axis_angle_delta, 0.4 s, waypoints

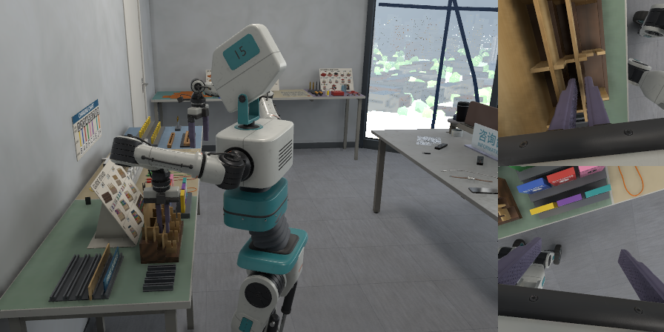R 450 -370 323, 0 0 -100, 0 -100 0, 128. L 377 103 103, 0 -1 -100, -91 -42 0, 14. Base. Camera -471 1466 864, 33 -89 -31, -94 -34 0

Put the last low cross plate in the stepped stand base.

right position: 0.0 0.0 0.0
left position: 0.0 0.0 1.9; rotation: -0.97 0.25 0.01 0.5
base: 0.0 0.0 0.0
